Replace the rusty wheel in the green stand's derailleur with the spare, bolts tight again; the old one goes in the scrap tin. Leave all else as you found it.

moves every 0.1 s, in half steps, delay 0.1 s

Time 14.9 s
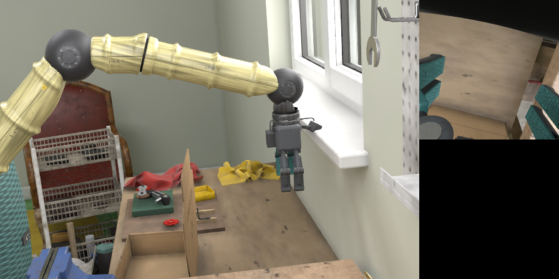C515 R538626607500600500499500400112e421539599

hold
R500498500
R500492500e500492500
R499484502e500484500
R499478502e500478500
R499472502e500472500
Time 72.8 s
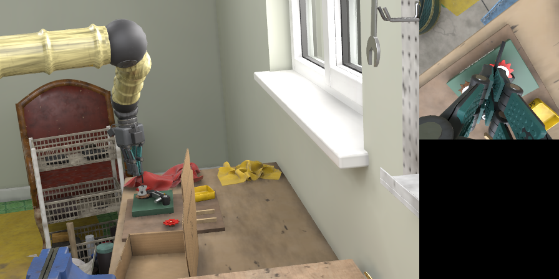C515 R428649739503600498578499562003e445538634

R526498519501584498500e496506515
R525502516500586500500e496506515
R525498514501586498500e498502512
R525498508501584498500e499502507
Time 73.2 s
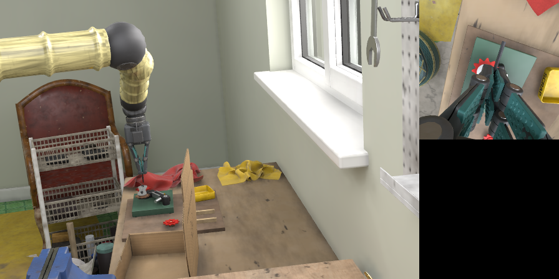C515 R433649744501600497600499503003e444540638

R526498504500582500500e500500503
R524500499500582500500e502500501
R521500497500584500500e502500494
R518500494501586498500e504500493
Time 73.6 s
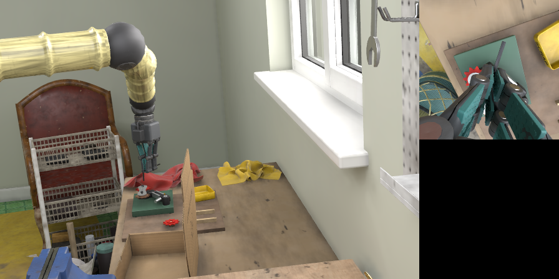C515 R439649745499600497582499442003e443540638

R515500492501586498500e505498488
R512500489500584500500e505496488
R508500488500582500500
R503502487500582500500e503490490
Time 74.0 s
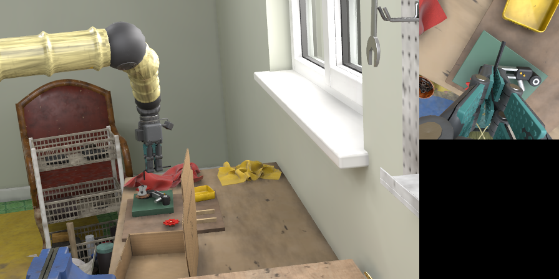C515 R442649743497600498530499405003e444539636

R497506482500584500500e506496481
R494510476500586500500e507496477
R492510478500578500500e505492478
R491510482500564500500e503492487
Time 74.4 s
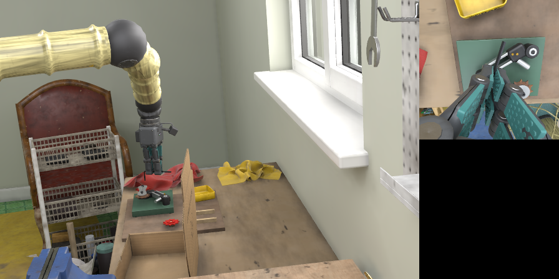C515 R442650739497600500467499406003e445538633

R492506491500536500500e505496494
hold
hold
hold
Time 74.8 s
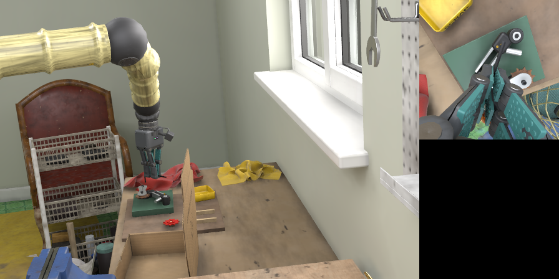C515 R441652737497600501441499420003e446536631

R500500500500502500500
R494500498498512499500
R491500495496520499500
R491498495496522499500
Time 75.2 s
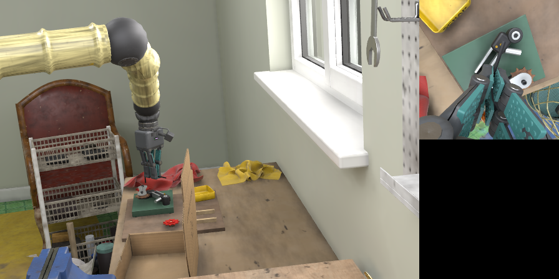C515 R441652737497600501437499422003e446536631

R490500497496524499500e499496502
R488500495496524499500e499500504
R488502495497522500500
R490502497497522500500
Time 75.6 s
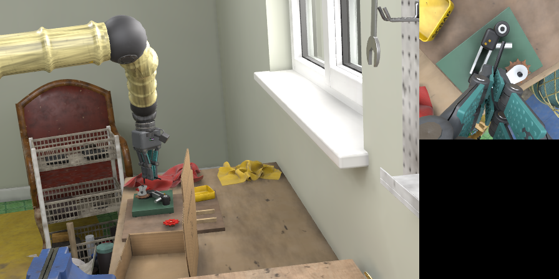C515 R439652735497600498424497435003e445535632

R490504497496524499500
R491502498496520499500
R496502499
R498502499500502500500
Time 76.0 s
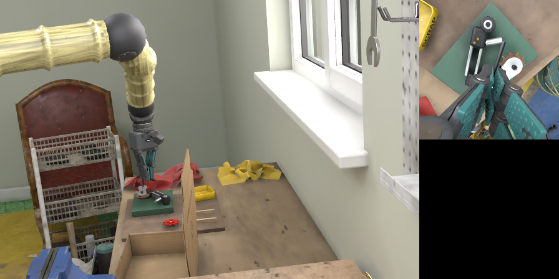C515 R436653735497600496415495448003e445534634

hold
R500502500
hold
R500500500
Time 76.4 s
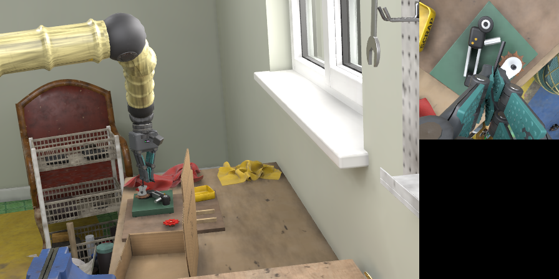C515 R436653735497600496414495449003e445534634

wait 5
R499498502
R496496502
hold
R496500502
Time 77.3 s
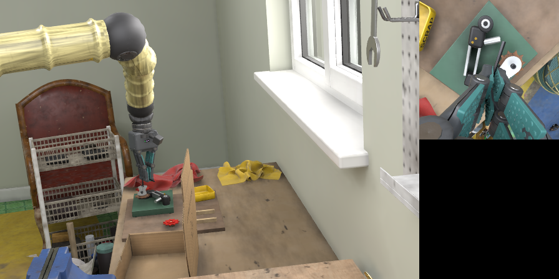C515 R436653735497600496414495449003e445534634

hold
R499504502501496498500
R502504501501488498500
R503504503500482500500
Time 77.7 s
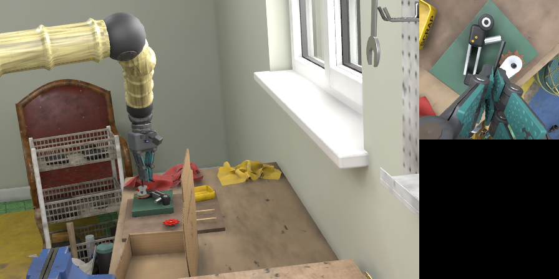C515 R436653735498600496416496447003e445534634

R502502501500494500500
R498500499500510500500
hold
hold
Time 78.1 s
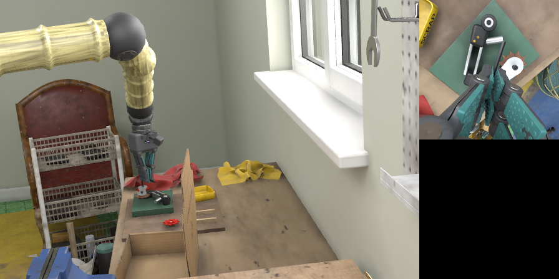C515 R436654735498600496416496446003e445534635

hold
R505502504501482498500e500504500
R509502508503460497500
R512500513503438497500e499506504
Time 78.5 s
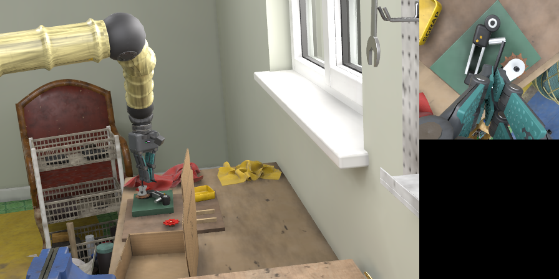C515 R437654735499600497422497438003e445534635

R514500520501420498500e498512509
R513498524501410498500e497512513
R508498528501408498500e496516517
R504500529500408500500e494512516
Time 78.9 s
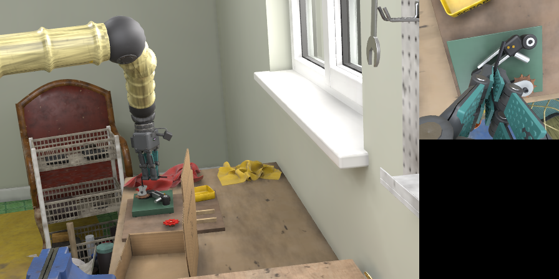C515 R439654740502600498472498404003e444536637

R498500530500406500500e494512516
R494500529500404500500e494510516
R490500528500404500500e496510515
R485500524502404501500e496510515
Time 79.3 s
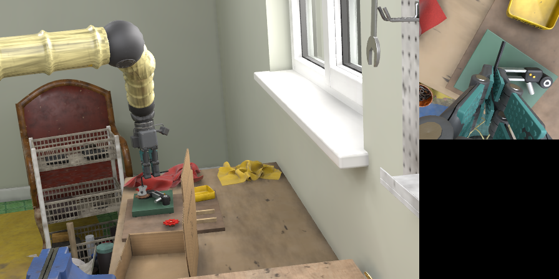C515 R439654746503600499543498410003e443539641

R482500521502404501500e497506510
R477500517502402501500
R471500515500400500500
R470500511500400500500
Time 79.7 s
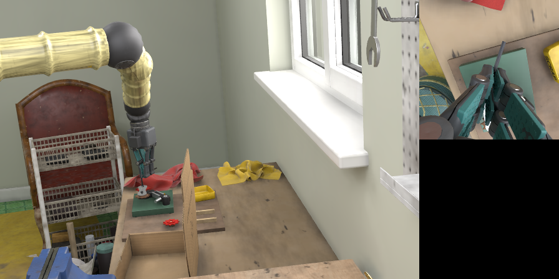C515 R434654750502600501593498462003e441540644

R471498504502402501500
R470498498502402501500
R472498492502402501500
R473500488499402502500
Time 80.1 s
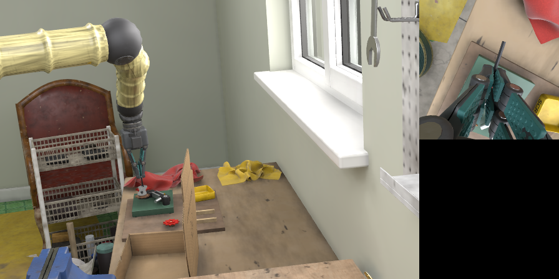C515 R428654750501600503593498536003e441537645

R475500484499402502500
R478500479500404500500
R484498476500406503500
R488500474499408502500
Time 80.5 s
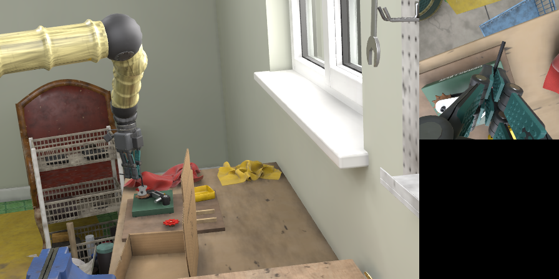C515 R423654746500600503545497589003e441535643

R494500474499410502500
R498500472499410502500
R505500473499410502500
R508500475497412500500
